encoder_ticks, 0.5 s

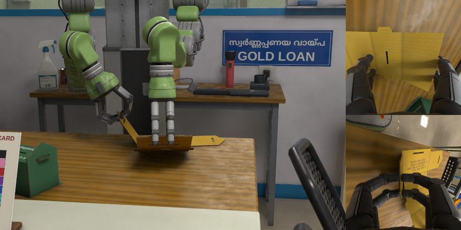R joints -8 -2 41 86 150 153 51, 481 -12 77, 2 52 -86, -2 86 52, 0, tips 19 -12 129, 18 2 127, -18 2 127, -18 -13 128. L joints -10 36 32 43 45 -129 -123, 678 102 84, 14 0 -99, 99 3 14, 126, tips 19 77 145, 18 -74 146, -18 -74 147, -18 78 145. Torso joints 618. Base. Camera 1881 120 442, -97 1 -25, 1 100 -1
1955,2023,2514,3031,3754,3785,2623,0,19,-12,129,18,2,127,-18,2,127,-18,-13,128,1938,2463,2407,2536,2556,584,647,126,19,77,145,18,-74,146,-18,-74,147,-18,78,145,618,0,0,2048

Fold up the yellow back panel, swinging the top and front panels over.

1954,2023,2509,3036,3758,3774,2630,0,19,0,122,17,-17,111,-19,-16,112,-19,7,113,1937,2442,2415,2555,2554,586,642,118,18,71,148,18,-74,147,-18,-74,147,-18,70,148,617,0,0,2048
